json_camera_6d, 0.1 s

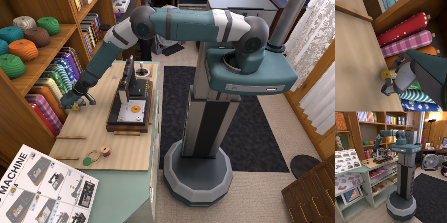R -472 -22 939, -16 38 91, -94 21 -26, 24, tips 16 20 107, 17 74 108, 6 43 74. Base. Camera 1606, 2 -66 -75
{"arm": {"position": [-0.472, -0.022, 0.939], "rotation": [0.295, 0.898, -0.327, -0.941, 0.215, -0.261], "gripper": 0.024, "thumb": [0.016, 0.020, 0.107], "index": [0.017, 0.074, 0.108], "middle": [0.006, 0.043, 0.074]}, "base": [0.000, 0.000, 0.000]}

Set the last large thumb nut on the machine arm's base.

{"arm": {"position": [-0.471, -0.024, 0.940], "rotation": [0.294, 0.899, -0.325, -0.942, 0.214, -0.259], "gripper": 0.024, "thumb": [0.016, 0.020, 0.106], "index": [0.017, 0.074, 0.108], "middle": [0.006, 0.043, 0.074]}, "base": [0.000, 0.000, 0.000]}
